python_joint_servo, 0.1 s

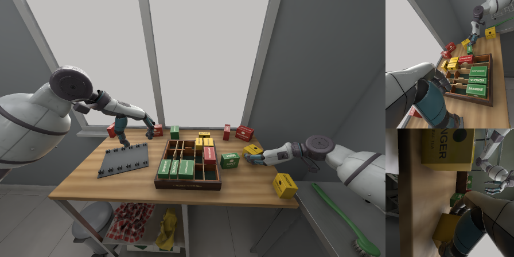R joints 64 68 -44 101 125 -48 -132, 733 -307 944, 75 35 -57, -43 90 -1, 66, tips 22 14 153, 30 99 155, 6 101 154. L joints 77 55 -27 121 84 -88 1, 622 231 1123, 0 1 -100, -64 77 0, 66, tips 22 -15 153, 30 -101 155, 5 -101 154. Torso joints 448. Base. Head 2 32. Camera 222 3 1425, 85 3 -53, 3 -100 0
right.servo_j([1.125, 1.182, -0.773, 1.761, 2.180, -0.844, -2.298])
right.gripper.move(0.066)
right.move_thumb(0.022, 0.014, 0.153)
right.move_index(0.030, 0.099, 0.155)
right.move_middle(0.006, 0.101, 0.154)
left.servo_j([1.348, 0.965, -0.470, 2.109, 1.460, -1.543, 0.018])
left.gripper.move(0.066)
left.move_thumb(0.022, -0.015, 0.153)
left.move_index(0.030, -0.101, 0.155)
left.move_middle(0.005, -0.101, 0.154)
torso.move(0.448)
base.move(0.000, 0.000, 0.000)
head.move(0.034, 0.560)

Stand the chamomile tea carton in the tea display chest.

right.servo_j([1.126, 1.182, -0.773, 1.762, 2.180, -0.845, -2.296])
right.gripper.move(0.068)
right.move_thumb(0.022, 0.013, 0.153)
right.move_index(0.030, 0.100, 0.155)
right.move_middle(0.006, 0.102, 0.154)
